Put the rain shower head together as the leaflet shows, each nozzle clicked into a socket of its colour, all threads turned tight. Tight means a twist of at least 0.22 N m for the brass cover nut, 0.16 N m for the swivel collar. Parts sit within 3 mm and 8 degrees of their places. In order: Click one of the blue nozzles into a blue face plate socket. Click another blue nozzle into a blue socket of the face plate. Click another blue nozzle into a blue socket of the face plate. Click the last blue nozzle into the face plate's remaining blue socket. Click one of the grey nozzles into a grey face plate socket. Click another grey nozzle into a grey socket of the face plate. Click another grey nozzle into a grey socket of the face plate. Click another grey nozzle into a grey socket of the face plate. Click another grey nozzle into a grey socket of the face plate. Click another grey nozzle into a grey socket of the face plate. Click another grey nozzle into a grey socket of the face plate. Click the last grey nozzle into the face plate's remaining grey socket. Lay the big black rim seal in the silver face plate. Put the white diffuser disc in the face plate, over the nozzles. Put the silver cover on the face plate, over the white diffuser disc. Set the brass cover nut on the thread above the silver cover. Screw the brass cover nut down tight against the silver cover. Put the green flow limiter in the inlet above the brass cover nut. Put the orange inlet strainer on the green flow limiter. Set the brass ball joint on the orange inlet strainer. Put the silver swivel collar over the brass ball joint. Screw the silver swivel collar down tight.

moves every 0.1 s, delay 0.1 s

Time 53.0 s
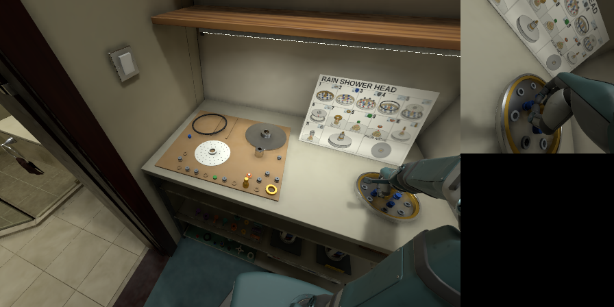C547 R634641334516598493551498586000t518537606i519552607m507543574e564538259

R500502499t500504500
R500504499501501500500t500505500
R500506499t500500499
R500507499t500502499i500497499m500500498
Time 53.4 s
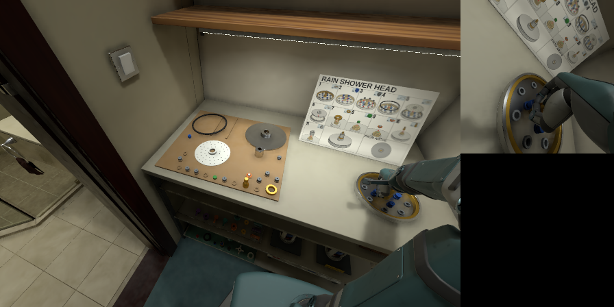C547 R634642334516598493552497585000t517540607i519552608m507543575e565539260

R500509499t501504497i501495497m500500497
R500512498t501507497i501493497m500500497
R501515497t501507497m500500497
R501518496m500500497
